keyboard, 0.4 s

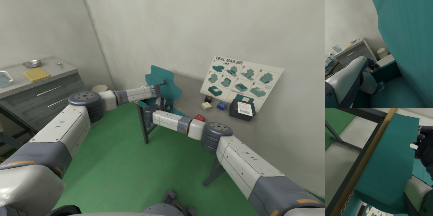R 42 505 565, 82 37 43, -47 1 88, 0, tips 16 35 106, 20 49 107, 6 46 61, -10 43 56, -22 41 51. L -124 493 649, -7 93 36, 73 29 -62, 26, tips 15 -27 124, 24 -69 125, 5 -69 125, -10 -41 61, -22 -40 55. Base. Head 6 44. Camera 1342, 0 68 73, 100 0 0

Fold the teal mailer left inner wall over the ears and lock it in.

R> a1 r7 s6 k5 q6 j8 thumb -3 -17 10 index -3 14 11 L> r37 w1 z6 thumb 0 2 0 index 0 -2 0 middle 1 -2 0 ring 0 0 6 little 0 0 1
